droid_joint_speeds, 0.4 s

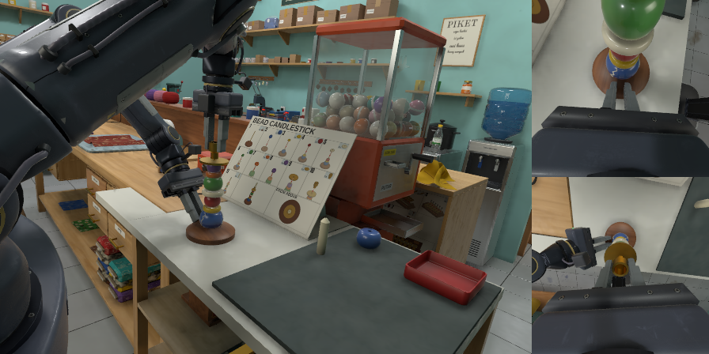R joints -20 58 35 59 -44 87 -140, 515 85 222, 0 0 -100, 25 -97 0, 27. L joints 21 48 12 99 23 32 -111, 505 130 34, 14 -64 -76, -98 -21 0, 13. Torso joints 560. Base. Camera 103 -543 355, 66 71 -26, 75 -66 9

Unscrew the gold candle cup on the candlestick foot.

[0.00, 0.00, 0.00, -0.01, 0.00, 0.00, -0.01, 0.61, 0.00, 0.00, 0.00, 0.00, 0.00, 0.00, 0.00, 0.88, 0.000, 0.000, 0.000, 0.000]
